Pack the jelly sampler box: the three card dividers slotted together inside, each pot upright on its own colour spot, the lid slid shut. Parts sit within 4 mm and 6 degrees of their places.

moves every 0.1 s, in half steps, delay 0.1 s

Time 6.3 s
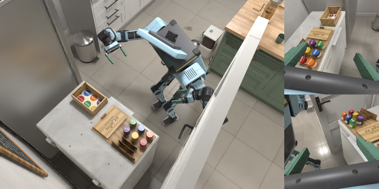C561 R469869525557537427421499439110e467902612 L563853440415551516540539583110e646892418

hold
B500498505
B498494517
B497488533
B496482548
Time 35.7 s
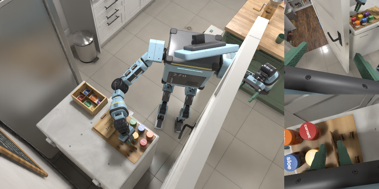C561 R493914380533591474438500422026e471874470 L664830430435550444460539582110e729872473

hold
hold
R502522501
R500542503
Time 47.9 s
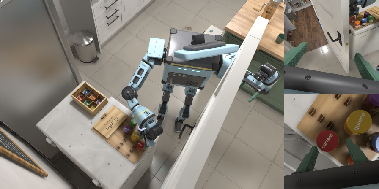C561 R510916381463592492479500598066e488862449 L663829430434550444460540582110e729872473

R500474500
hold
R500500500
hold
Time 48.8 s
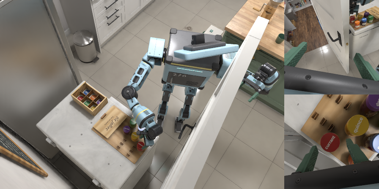C561 R508916379462592493482500598066e490862448 L663830430434550444460539582110e729872473

R500528497499500502500
R500526500
R500516500
hold
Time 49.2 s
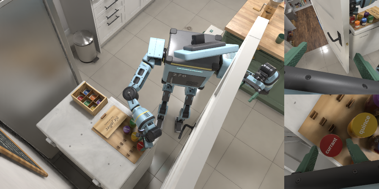C561 R508921378462592493482500598066e491864448 L664830430434550444460540582110e729872473

R500500500
hold
R500500500500500500460
R500500500500500500460
R500500500500500500460
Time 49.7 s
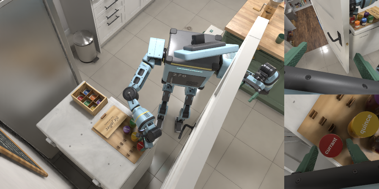C561 R508922378462592493482500598056e491864448 L663830430434550444460540582110e729872473

R500500500500500500460
R500492500500500500490
R500456500500500500490
R500416500500500500490
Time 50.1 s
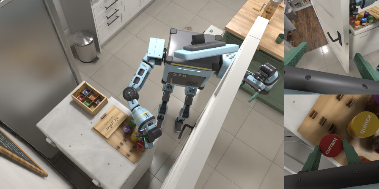C561 R508920379462592493482500598049e490863448 L663830430434550444460539583110e729873473

R499398502
R494402508
R472412521e463440511
R451428538e440426529
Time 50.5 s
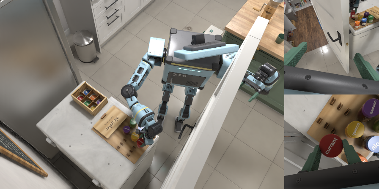C561 R507899379462592493481500598049e485852448 L664830430434550444460539582110e729872473

R430458554500502500500e425436550
R417486567e420466566
R412500570e424490575
R412502570502502501500e431498578
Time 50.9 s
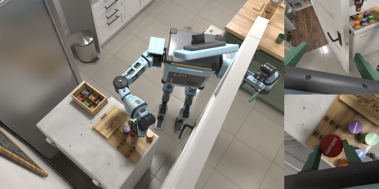C561 R491892392462592493482500598049e468843462 L663830430434550444460539583110e729873473

R413502568e437498580
R415502570e443498585
R413500571500502500500e449498588
R412500570e457494591
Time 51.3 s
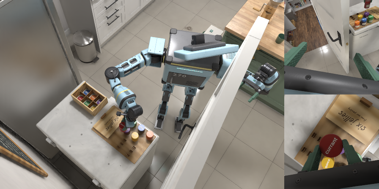C561 R473892408461592493483500599049e456843481 L663829430434550444460540582110e729872473

R413504568
R413498568500502500500
R413502571
R415500570502502501500
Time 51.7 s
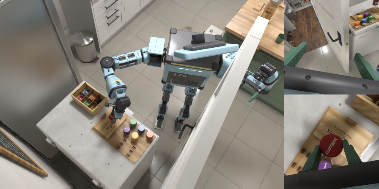C561 R454893423462592494484500599049e449842501 L663830430434550444460539583110e729873473

R413500568
R413502568
R415502570500502500500
R413500571
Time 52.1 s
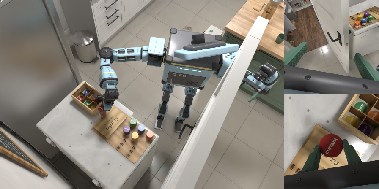C561 R435893439462592495485499599049e448840519 L663830430434550444460539582110e729873473

R412500570
R415500570500502503500
R415500570
R415500570500502500500
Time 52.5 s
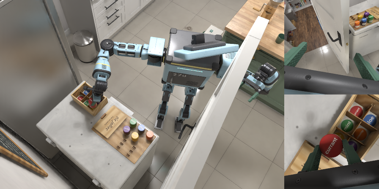C561 R416893454461592495486499599049e449838534 L663829430434550444460540582110e729873473

R415502570e510498544
R415500570
R415500570
R420500566502502501500
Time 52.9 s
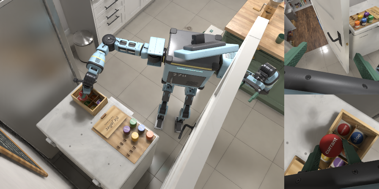C561 R397894470461592495487500599049e451837542 L663830430434550444460540582110e729873473

R451500540
hold
R500498500
hold
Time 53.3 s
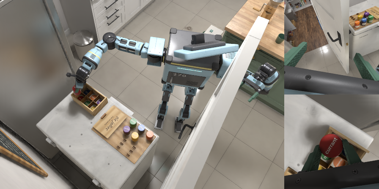C561 R389894477461592496488499599049e452837543 L663829430434550444460540582110e729872473

R502502501
R502520501
R503540503498500499500
R503554500
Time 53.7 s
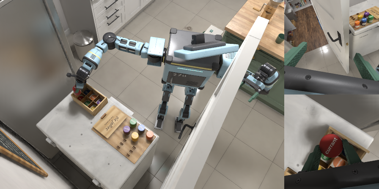C561 R389897478461592496488499599049e452837543 L663829430434550444460540582110e729872473

R502560501
R500564500
R500562500
R501558498
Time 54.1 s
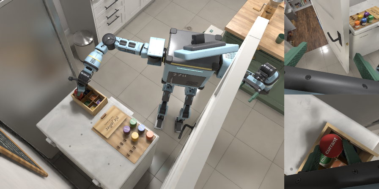C561 R389911478461592496488500599049e451838540 L663830430434550444460540582110e729872473

R500550500
R502538501
R503524500
R501510498
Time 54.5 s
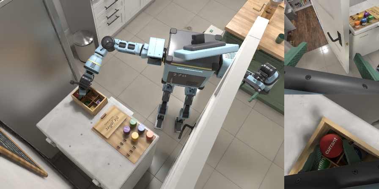C561 R389921478462592496488500599049e450839537 L663830430434550444460540582110e729872473

R500502500
hold
hold
R500500500500500500510
R500500500500500500505
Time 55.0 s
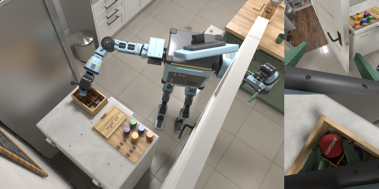C561 R389922478462592496488500599050e450839537 L663830430434550444460540582110e729872473

hold
hold
R507484501e503504513
R517458504
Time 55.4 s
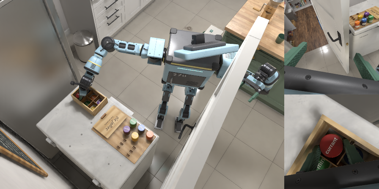C561 R389922478462592496488500599054e450839538 L663830430434550444460539582110e729873473

R520434504
R516418503
R525424492500496500500
R550442474500490500500
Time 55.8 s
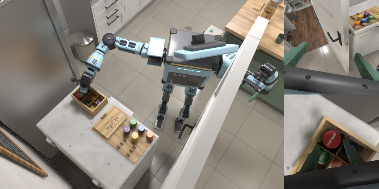C561 R393907478461592495488500599054e452837545 L664829430434550444459540582110e729872473

R574466460500484500500
R588488453500480500500e500504503
R591500448500478500500e496508489
R593504447500478500500e494504482
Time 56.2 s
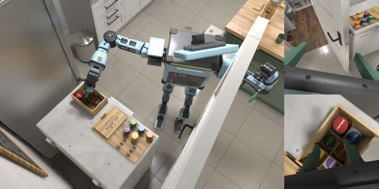C561 R412900467462592489473500596054e453837546 L664829430434550444460540582110e729872473

R594508448501480498500e492504475
R594502448500480500500e492504472
R595504446500478500500e490508468
R596504449500478500500
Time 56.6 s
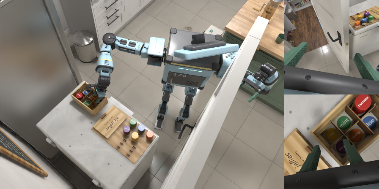C561 R430902457464592485460499592054e451838540 L663830430435551444460539583110e729873473

R594502448498480499500
R594506448501480498500
R595504446500478500500
R595502446500478500500
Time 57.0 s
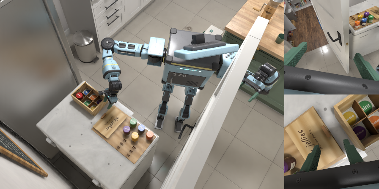C561 R451902446467592479446499584054e448840528 L663830430435550444460540582110e729872473

R596504449500478500500
R596504449500480500500
R596504449498480499500
R594504448498478499500e511510411
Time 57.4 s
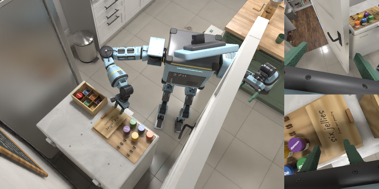C561 R475903433471592473431500573054e448844510 L663830430435550444460540582110e729872473

R589510451500480500500e514512413
R584516455500482500500e519518417
R563534467500486500500
R535554482500492500500
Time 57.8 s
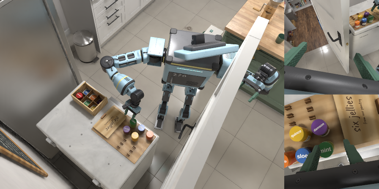C561 R491906424475592470423500564054e451848493 L664830430435550444460539582110e729872473

R514548493
R503524500
hold
hold
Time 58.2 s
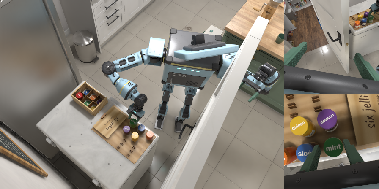C561 R493914422475592469421500562054e452850491 L663829430435550444460540582110e729872473

R502516504501502498512
R503532505
R502534504500502500500
R500526500
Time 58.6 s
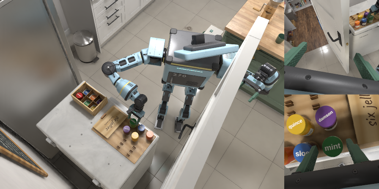C561 R494918423476592470422500563066e453853490 L663830430434550444460539582110e729872473

R500514500
hold
hold
R500500500500500500460
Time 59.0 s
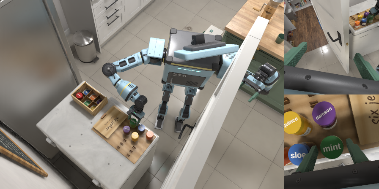C561 R494921423475592470422500563066e453853490 L663830430434550444460540582110e729872473

R500500500500500500460
R500500500500500500460
R500500500500500500460
R500494500500500500490
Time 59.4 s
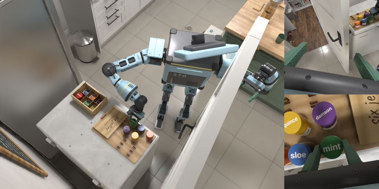C561 R494921423475592470422500563049e453853490 L663830430434550444460540582110e729872473

R500460500500500500490
R500420500500500500490
R499400502e494460508
R493402505e494458511
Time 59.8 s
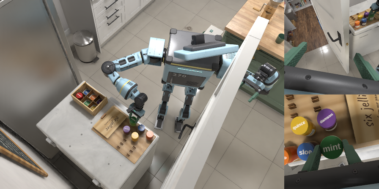C561 R494907423476592470422500563049e452848491 L663829430434550444460540582110e729872473

R474412513
R450430524
R425458535
R409484542
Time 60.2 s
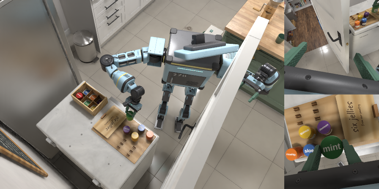C561 R484892428476592470422500563049e449842503 L664830430434550444460539583110e729873473

R402498544
R402502544
R402504544502498501500
R402502544
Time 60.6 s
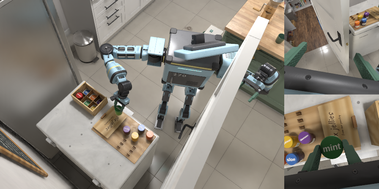C561 R463892438476592470422500563049e448839525 L663830430434550444460539582110e729873473

R404502545
R404504545e513498570
R404504545
R403502542
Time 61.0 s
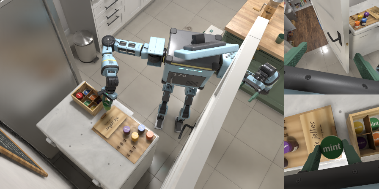C561 R441893448476592470422500562049e451838540 L663830430434550444460539582110e729873473

R404504545
R404502545500498500500
R404502545
R404502545e506502515
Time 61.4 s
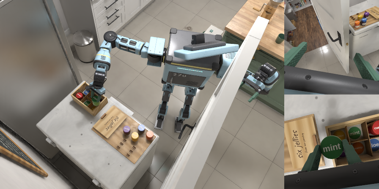C561 R420894458477592470421500562049e453837548 L663829430434550444460540582110e729873473

R405504544502500501500e504506508
R410504540e500504500
R446500525
R484496507
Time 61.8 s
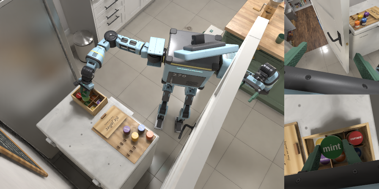C561 R403895466476592470421500562049e454838548 L663829430434550444460540582110e729872473

R500500500
hold
R500502500
R501520498
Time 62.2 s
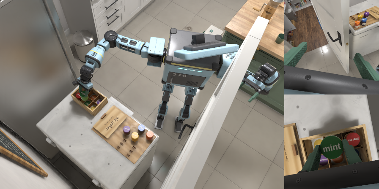C561 R402895466476592470421499562049e454838548 L663830430434550444460539582110e729872473

R503540497
R501554498
R500560500
R500560500
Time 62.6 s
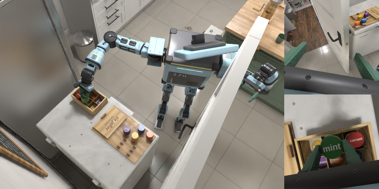C561 R403906466476592470421499562049e453838546 L663830430434550444460539582110e729872473

R503560500
R502554501
R502546501e496510489
R500534500
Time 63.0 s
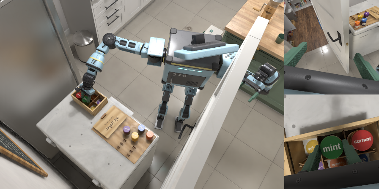C561 R403918466476592470421499562049e452839543 L663829430434550444460540582110e729872473

R500522500
R502512501
hold
hold
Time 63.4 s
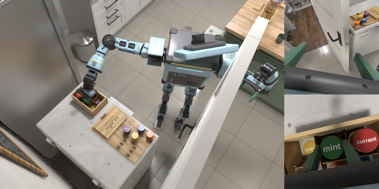C561 R403921466476592470421499562049e451839542 L663830430434550444460540582110e729872473

R500502500500500500510
R500502500500500500505
R500500500
hold
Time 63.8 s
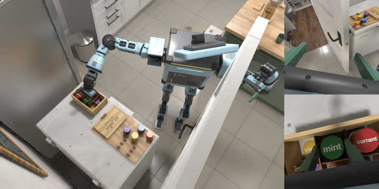C561 R403922466476592470421499562054e451839542 L663830430434550444460539582110e729873473

R503484505
R510458513
R512434517
R510418513
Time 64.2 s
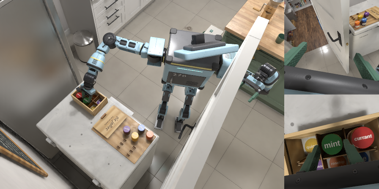C561 R404913468476592470421499562054e453838547 L663830430434550444460540582110e729872473

R523424493500496500500
R548444467500488500500e502502504
R570468446500482500500e496506492
R582490435498480499500e491504477
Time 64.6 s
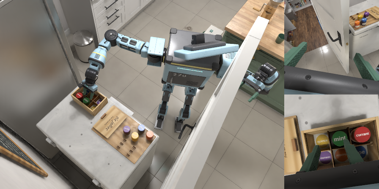C561 R414901462478592468417499555054e454837549 L663830430435550444460539582110e729872473

R586502433498478499500e488504470
R587506434500478500500
R588504433500478500500
R588504433498478499500
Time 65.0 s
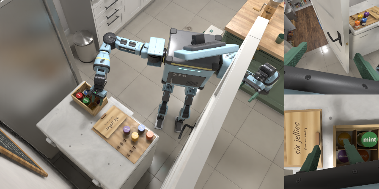C561 R433901447484592464409500541054e451838541 L663830430435550444460540582110e729872473

R588506433497478500500
R588506433499478502500
R588504433500478500500
R587504434498478499500
